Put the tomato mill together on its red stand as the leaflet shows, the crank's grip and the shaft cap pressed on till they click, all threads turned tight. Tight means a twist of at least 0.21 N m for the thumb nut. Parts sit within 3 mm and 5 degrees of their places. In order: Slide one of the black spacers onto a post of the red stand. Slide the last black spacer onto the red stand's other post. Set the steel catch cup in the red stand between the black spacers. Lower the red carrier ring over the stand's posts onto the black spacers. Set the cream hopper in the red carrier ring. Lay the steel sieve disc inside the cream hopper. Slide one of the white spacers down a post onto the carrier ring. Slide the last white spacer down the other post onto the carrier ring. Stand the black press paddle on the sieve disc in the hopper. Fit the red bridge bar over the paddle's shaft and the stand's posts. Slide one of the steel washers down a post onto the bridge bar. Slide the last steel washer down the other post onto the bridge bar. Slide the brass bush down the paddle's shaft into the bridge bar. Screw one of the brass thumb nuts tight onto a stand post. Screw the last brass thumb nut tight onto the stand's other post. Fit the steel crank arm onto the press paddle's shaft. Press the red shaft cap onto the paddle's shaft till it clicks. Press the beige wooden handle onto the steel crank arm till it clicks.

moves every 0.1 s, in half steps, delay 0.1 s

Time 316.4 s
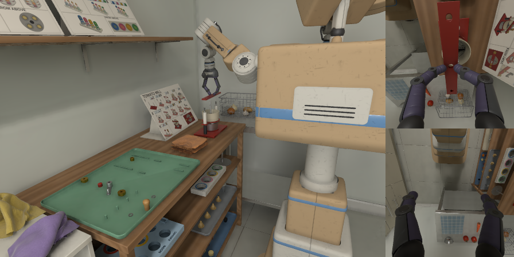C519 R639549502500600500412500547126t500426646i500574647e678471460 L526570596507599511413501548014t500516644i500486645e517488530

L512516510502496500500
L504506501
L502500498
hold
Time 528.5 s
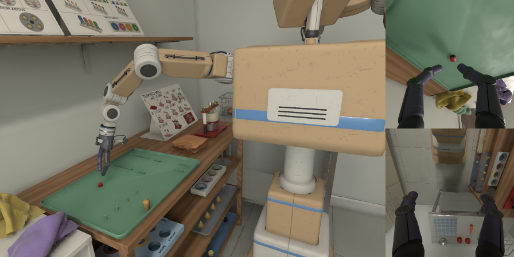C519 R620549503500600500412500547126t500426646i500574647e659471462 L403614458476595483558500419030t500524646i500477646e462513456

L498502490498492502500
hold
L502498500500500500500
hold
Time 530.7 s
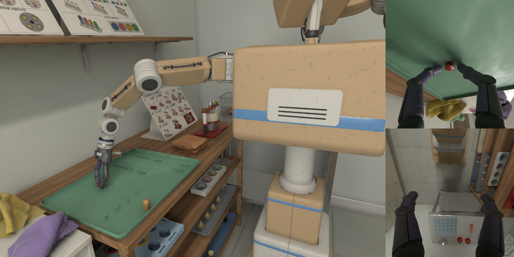C519 R620549503500600500412500547126t500426646i500574647e659471462 L401626455476595480564500423030t500524646i500477646e460525458

Lt500495500i500504500
Lt500495500i500506500
Lt500495500i500506500
Lt500495500i500505500
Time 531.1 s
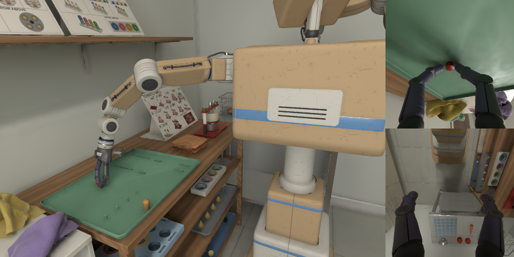C519 R620549503500600500412500547126t500426646i500574647e659471462 L401626455476595480564500423020t500518646i500481647e460525458

Lt500495500i500506500
Lt500496498i500507497
Lt500491496i500515494
Lt500487494i500521491
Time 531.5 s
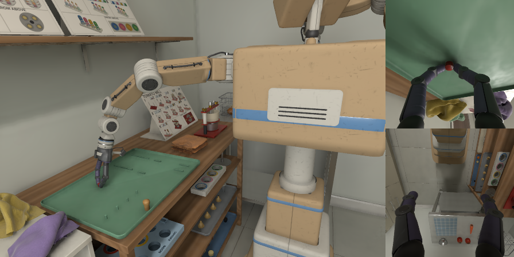C519 R620549503500600500412500547126t500426646i500574647e659471462 L401626455476595480564500423014t500515646i500484647e460525458

Li500519492
Li500519492
hold
Lt500489495i500516493
Lt500493497i500510496
Lt500494498i500509497
L504494497
L504486497
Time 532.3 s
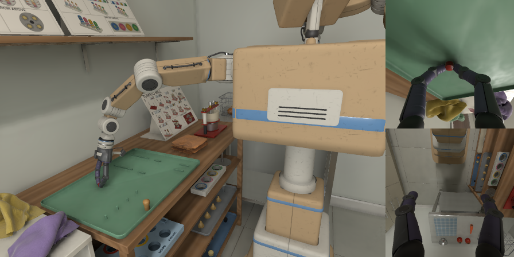C519 R620549503500600500412500547126t500426646i500574647e659471462 L401626455476595480564500423013t500515646i500485646e460525458

L502476500i500509497
L505464509
L513454520
L522446539500502500500
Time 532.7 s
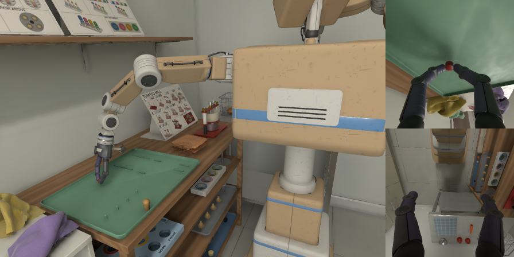C519 R620549503500600500412500547126t500426646i500574647e659471462 L402621456476595480564500423013t500515646i500485647e461521458

L531444556500506500500t500492497i500511496
L539444573500514500500t500491497i500513495
L545448580500518500500t500490496i500515494
L551448585500526498500t500489495i500517493
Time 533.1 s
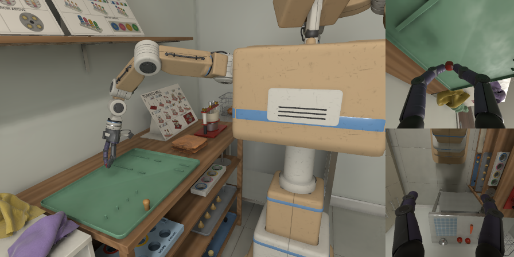C519 R620549503500600500412500547126t500426646i500574647e659471462 L408610469474595482558500419013t500514646i500485647e462510458

L554452589502534498500t500488495i500519492
L554456587502540498500i500520491
L556456587500542500500t500488495
L557460584500542500500
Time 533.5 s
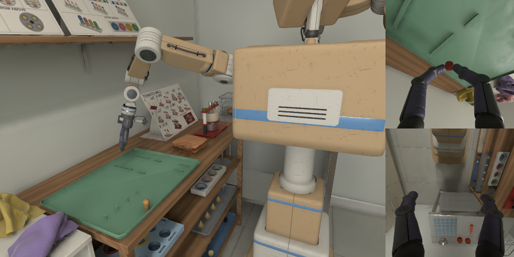C519 R620549503500600500412500547126t500426646i500574647e659471462 L419600488471595489536500407012t500514646i500485646e464500461

L560462586502542498500
L560464586502540498500
L562464586500540498500
L563464583500542498500
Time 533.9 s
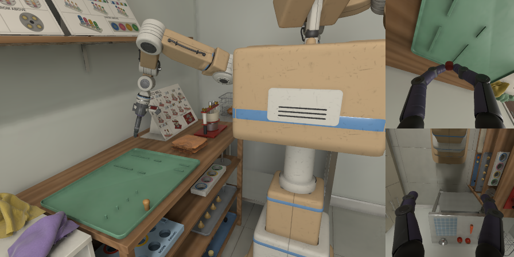C519 R620549504500600500412500547126t500426646i500574647e659471462 L432593507469595498507500400012t500514646i500485646e466493466

L566464585502544500500
L563466581502542500500
L565468581500542500500
L567468583500542498500
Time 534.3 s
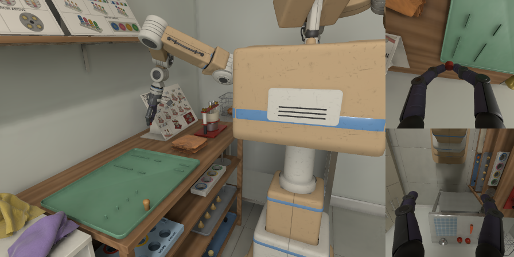C519 R620549504500600500412500547126t500426646i500574647e659471462 L446586525470595507476500403012t500514646i500485646e467489473

L567470583502540498500
L569470580502540500500
L571470580502542500500t500489495i500517493
L571472578500542500500t500488495i500518492
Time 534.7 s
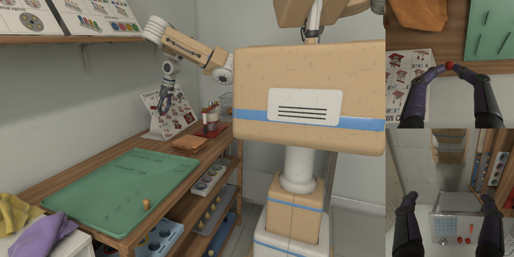C519 R620549504500600500412500547126t500426646i500574647e659471462 L460580543473595516448500414012t500514646i500485646e468488484

L573472580500542500500t500489496i500517493
L573474578502542498500t500491496i500515494
L575476578502542498500t500492497i500513495e520500562
L575476578502542500500t500490496i500515494e532488564
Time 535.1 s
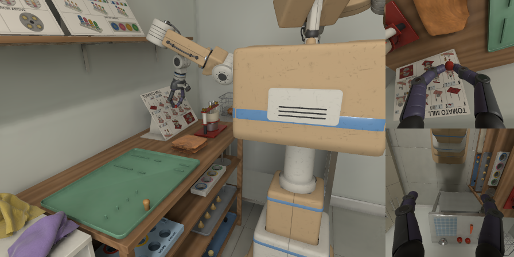C519 R620549504500600500412500547126t500426646i500574647e659471462 L476575560480595523425500434012t500514646i500485646e470489496

L579478577502542500500t500489495i500517493e536490565
L579478577502542500500t500488495i500518492e538494563
L578480575502542500500t500487495i500519492
L578482573502538500500
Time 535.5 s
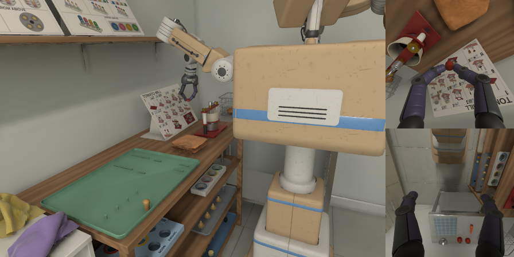C519 R620549504500600500412500547126t500426646i500574647e659471462 L492571577487595528408499460012t500514646i500485646e478487510

L582484572502534498500
L582488572502528498500
L579494567502522498500
L574502560502518500500
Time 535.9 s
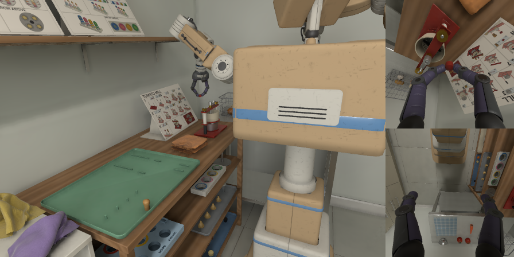C519 R620549504500600500412500547126t500426646i500574647e659471462 L509569593494595529402500482012t500514646i500485646e490484522

L564508549502516500500
L548514535504512499500
L529518520504508497500
L516516510502506498500
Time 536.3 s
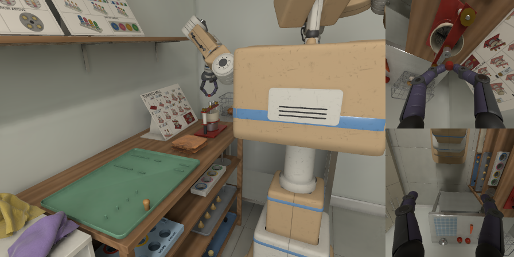C519 R620549504500600500412500547126t500426646i500574647e659471462 L522573603497595530400500492012t500514646i500485646e503485532

L507508503502504500500t500489495i500517493
L502502498t500493497i500511496
Lt500495498i500509497
hold
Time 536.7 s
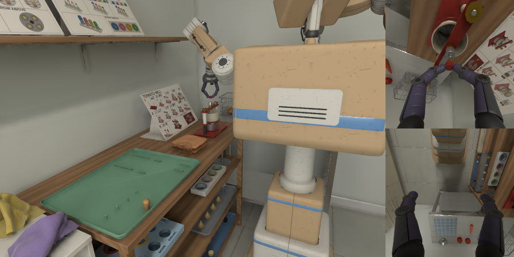C519 R620549504500600500412500547126t500426646i500574647e659471461 L523575604498595531400500494013t500514646i500485646e504487534

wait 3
L499496496
L499496494
hold
hold
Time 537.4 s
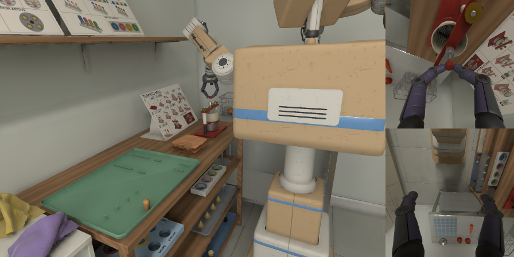C519 R620549504500600500412500547126t500426646i500574647e659471462 L523575603498595531400500494013t500515646i500485647e504487533

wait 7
L499498494
L499500492500500498500
L500502490
L500504490
L500506490
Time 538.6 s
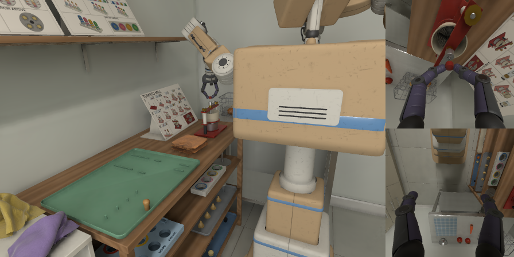C519 R620549504500600500412500547126t500426646i500574647e659471461 L522576603499595531400501494013t500515646i500485647e503487533

L499508492500500498500
L499510494
L501508496
L502504498
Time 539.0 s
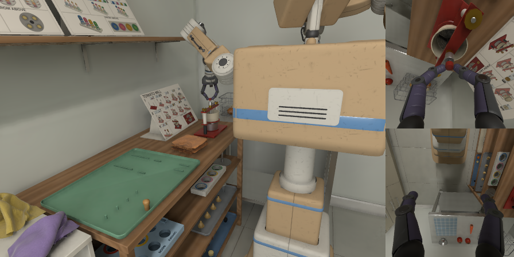C519 R620549504500600500412500547126t500426646i500574647e659471462 L522578602500595530400502494013t500515646i500485647e501488533

L502500498
hold
hold
hold
Lt500497499i500504499
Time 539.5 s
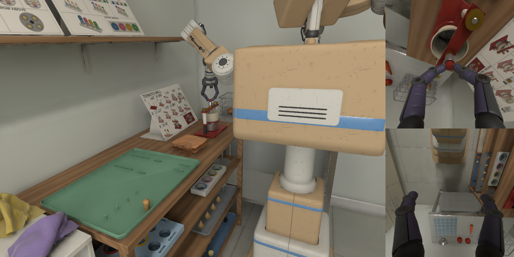C519 R620549504500600500412500547126t500426646i500574647e659471462 L522579602500595530400502494013t500515646i500485647e501489533

Lt500501500i500501500
Lt500502500i500498500
Lt500504500i500496500
hold
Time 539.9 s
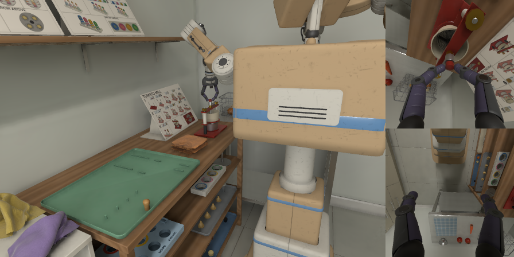C519 R620549504500600500412500547126t500426646i500574647e659471462 L522579602500595530400502494017t500517646i500484647e501489533

hold
Lt500501500
hold
L501494496
L501488494500500502500
L501484492
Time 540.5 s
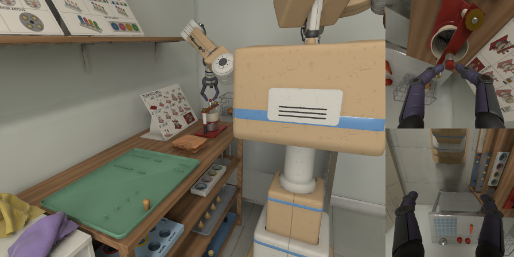C519 R620549504500600500412500547126t500426646i500574647e659471462 L522579602500595530400502494022t500520646i500481647e501489533

L501484494500500502500
L501488494
hold
L499496496
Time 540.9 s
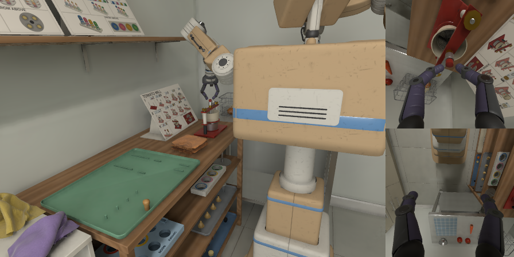C519 R620549504500600500412500547126t500426646i500574647e659471462 L522577601499595530400501494022t500520646i500481647e502487533

hold
hold
Lt500494500i500506500
hold
Lt500494500i500506500
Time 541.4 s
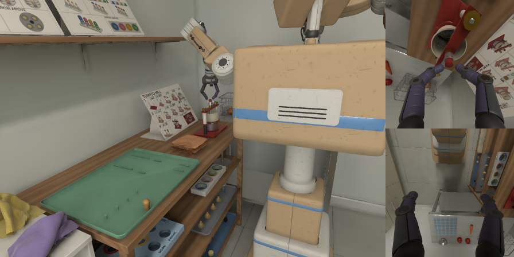C519 R620549504500600500412500547126t500426646i500574647e659471462 L522577601499595530400501494020t500518646i500481647e502487533

Lt500498499i500503499
Lt500493497i500510496
Lt500499500i500502500
Lt500494498i500510496
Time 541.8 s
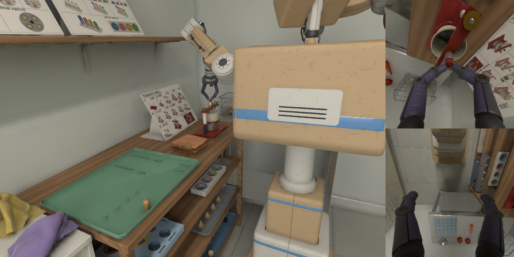C519 R620549504500600500412500547126t500426646i500574647e659471462 L522577601499595530400501494006t500512645i500489646e502487533

Lt500498499i500505498
Lt500497499i500506498
hold
L499500496
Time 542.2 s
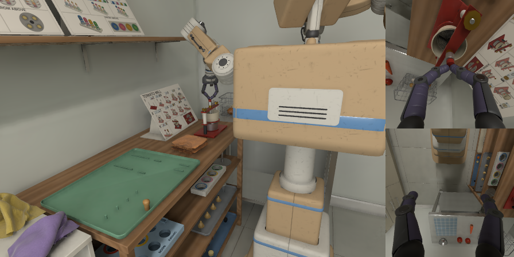C519 R620549504500600500412500547126t500426646i500574647e659471462 L522577601499595530400501494000t500508644i500492645e502487533

L499506496502500502500
L501510496i500505498
L499514496
L499516496
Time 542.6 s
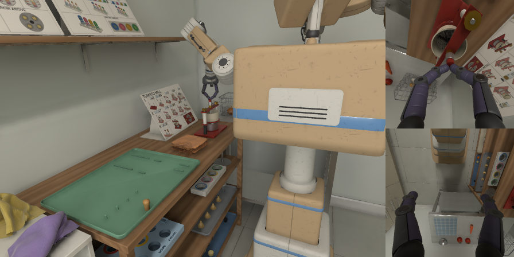C519 R620549503500600500412500547126t500426646i500574647e659471462 L523577601498595532400500494000t500508644i500491646e502487533

L497518496
hold
L497514496498498500500
L499508496
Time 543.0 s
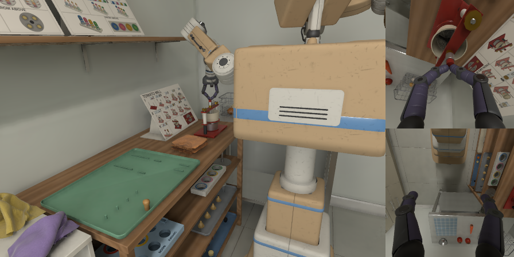C519 R620549503500600500412500547126t500426646i500574647e658472462 L523577601498595532400500494000t500508644i500491645e502488533

L499502496498500500500
L499498496
L499498496
L499498496
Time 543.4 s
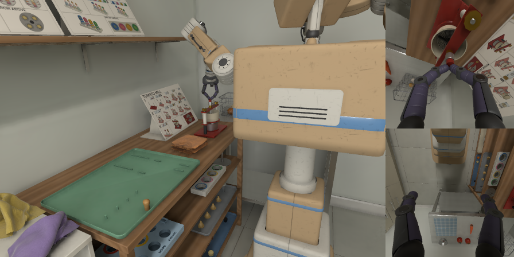C519 R620549504500600500412500547126t500426646i500574647e658472462 L522577601498595531400500494000t500507644i500491646e502487533

hold
hold
L499498496t500501500i500504498
Lt500506501i500498499
Lt500512502i500491501
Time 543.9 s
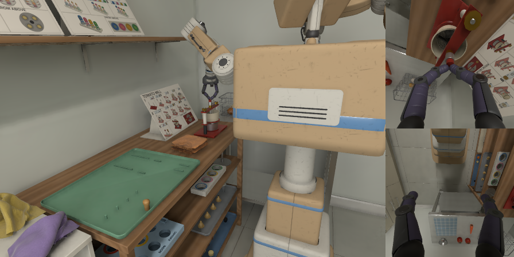C519 R620549504500600500412500547126t500426646i500574647e659471462 L523577601498595531400500494000t500507644i500491646e502487533

Lt500513502i500489501
Li500490501
hold
Li500498500
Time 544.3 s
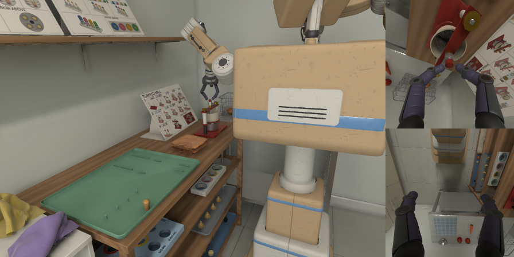C519 R620549504500600500412500547126t500426646i500574647e659471461 L522577601498595531400500494023t500521646i500481646e502487533

hold
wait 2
L501500496
L501506496
L499508496
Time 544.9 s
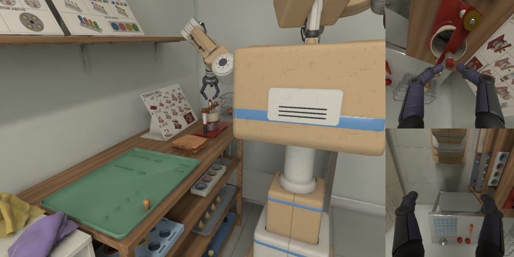C519 R620549504500600500412500547126t500426646i500574647e659471461 L522577601498595531400500494026t500522646i500479646e502487533

L500508498
L500506498
hold
L501498496500500500500
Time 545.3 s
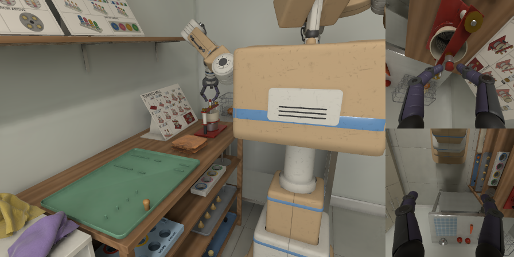C519 R620549504500600500412500547126t500426646i500574647e659471461 L522580601498595531400500494026t500522646i500479646e502489533

L501496496
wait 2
Lt500495500i500505500
hold
Lt500495500
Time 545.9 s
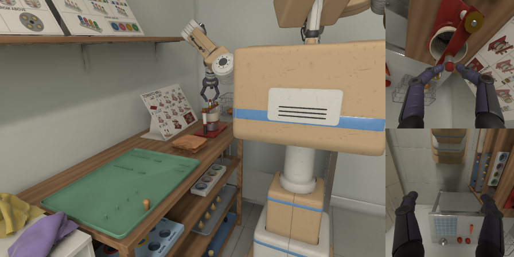C519 R620549504500600500412500547126t500426646i500574647e659471462 L522580601498595531400500494022t500519646i500481646e502489534

Lt500495500i500505500
Lt500495500i500505500
Lt500498499i500503499
Lt500494497i500510496
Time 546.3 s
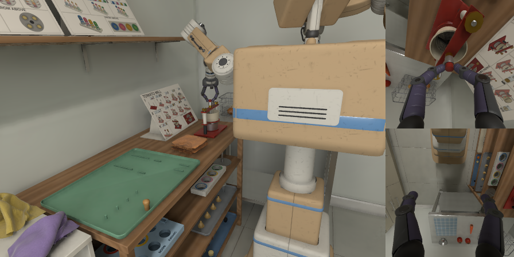C519 R620549504500600500412500547126t500426646i500574647e659471462 L522580601498595531400500494015t500515647i500484647e502489533

Lt500489495i500517492
Lt500487494i500519491
Li500519492
hold
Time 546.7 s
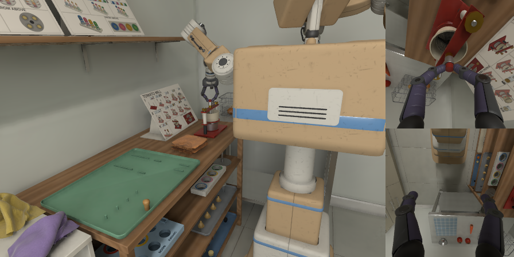C519 R620549504500600500412500547126t500426646i500574647e659471462 L522580601498595531400500494012t500514645i500485646e502489534

Lt500490496i500516494
Lt500494498i500510497
L501494496t500495498i500508497
L501490496
L501488496
Lt500494498
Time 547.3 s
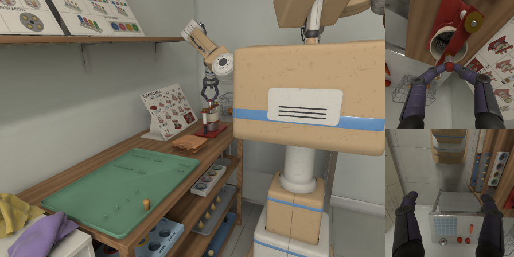C519 R620549504500600500412500547126t500426646i500574647e659471462 L522579601498595531400500494013t500515646i500485646e502488533

hold
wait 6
L500500498
L500502498
L501500496
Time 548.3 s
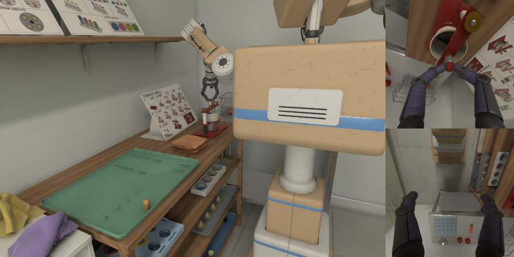C519 R620549504500600500412500547126t500426646i500574647e659471461 L522579601498595531400500494013t500515646i500485646e502488533

L501498496
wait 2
Lt500496499i500506498
Lt500499499i500502499
Lt500501500i500499500
Lt500503500i500497500
Lt500505500i500496500
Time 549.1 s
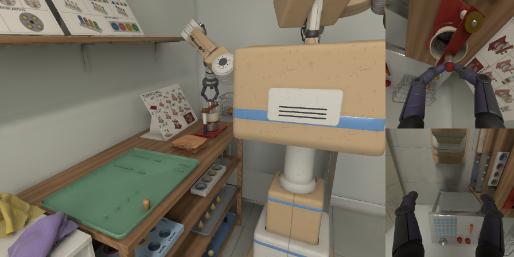C519 R620549504500600500412500547126t500426646i500574647e659471462 L522580601498595531400500494015t500516646i500484646e502489534

Lt500504500i500496500
Lt500503500i500498500
Li500499500
Li500499500
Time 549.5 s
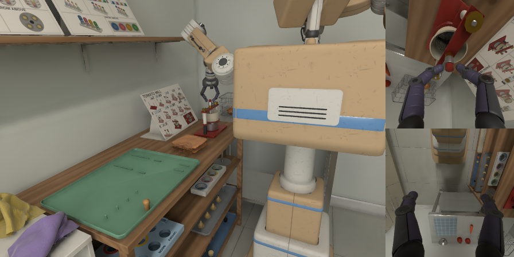C519 R620549504500600500412500547126t500426646i500574647e659471462 L522580601498595531400500494025t500521646i500480646e502489534

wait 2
L501482496t500505500i500495500
L501464496i500495500
L501446496
L501438496t500502500
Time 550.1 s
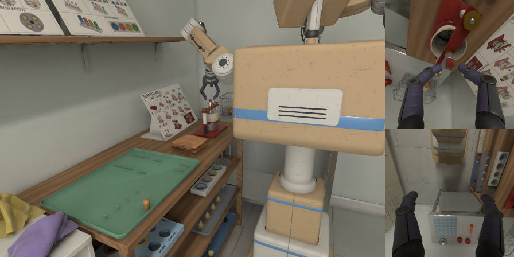C519 R620549504500600500412500547126t500426646i500574647e659471462 L522576601498595531400500494033t500525646i500475646e502487532

L501446496
L499460496
L500480498
hold
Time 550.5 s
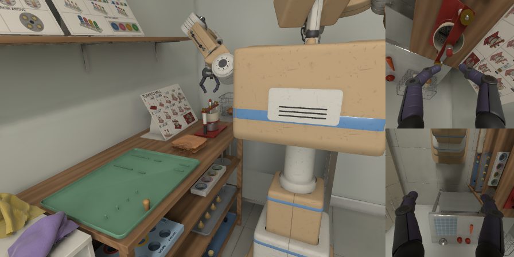C519 R620549504500600500412500547126t500426646i500574647e659471462 L522566601498595531400500494036t500527646i500474646e502483530

hold
L501496496
B499500500
B492497500
B480492500
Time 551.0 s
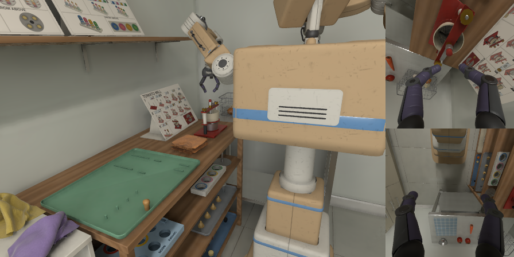C519 R620549504500600500412500547126t500426646i500574647e659471461 L522566601498595531400500494036t500527646i500474646e503482529

B467487500
B456482500
B448479500
B444478500
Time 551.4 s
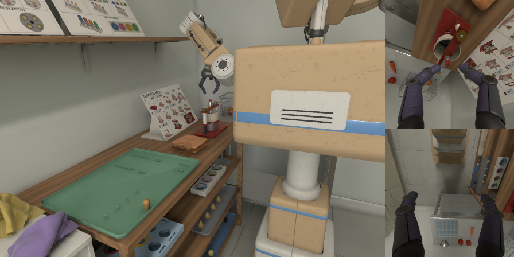C519 R619549490500600500412500547126t500426646i500574647e658471448 L521566587498595531400500494036t500527646i500474646e501482515

B446479500
B451481500
B459484500
B472489500
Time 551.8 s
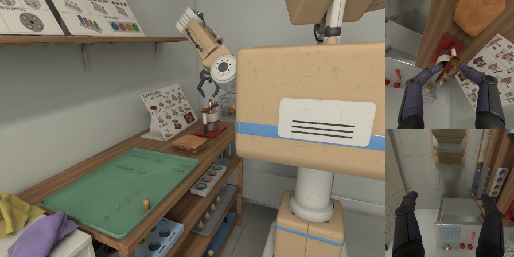C519 R616549466500600500412500547126t500426646i500574647e655471424 L518566563498595531400500494036t500527646i500474646e499482492

B486494500
hold
hold
hold
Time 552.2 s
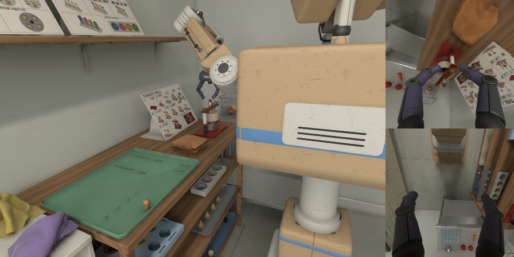C519 R615549458500600500412500547126t500426646i500574647e653472416 L517566555498595531400500494036t500527646i500474646e498483484

hold
hold
hold
hold
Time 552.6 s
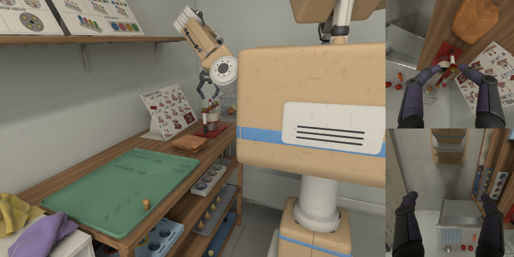C519 R615549458500600500412500547126t500426646i500574647e654471416 L517566555498595531400500494036t500527646i500474646e498482484

L500494498
L495492497
L485490492
L472492488
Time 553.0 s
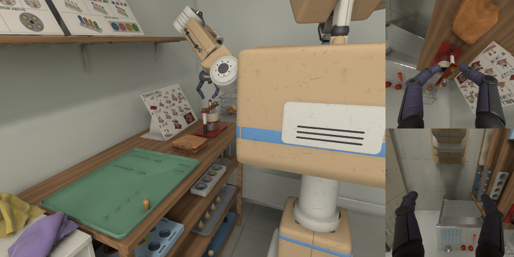C519 R615549458500600500412500547126t500426646i500574647e654471416 L517565556498595531400500494036t500527646i500474646e498482484

L453496483500502500500
L438502475500504500500
L424510463500512500500
L418516452500522500500
